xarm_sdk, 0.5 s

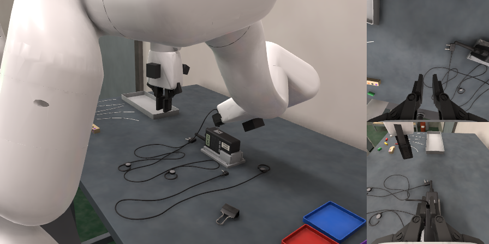R 549 32 116, -11 82 -57, 99 14 1, 7. L 457 197 121, 0 0 -100, 44 -90 0, 18. Camera 94 -611 417, 43 82 -37, 89 -46 3
right.set_servo_cartesian([548.9, 32.4, 116.3, 178.5, -55.5, 99.3])
right.set_gripper_position(63)
left.set_servo_cartesian([456.9, 196.8, 121.1, -180.0, 0.1, 25.9])
left.set_gripper_position(173)

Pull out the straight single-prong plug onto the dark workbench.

right.set_servo_cartesian([487.3, 10.5, 102.4, 176.0, -23.2, 110.3])
right.set_gripper_position(2)
left.set_servo_cartesian([457.1, 196.9, 121.1, -180.0, 0.1, 25.9])
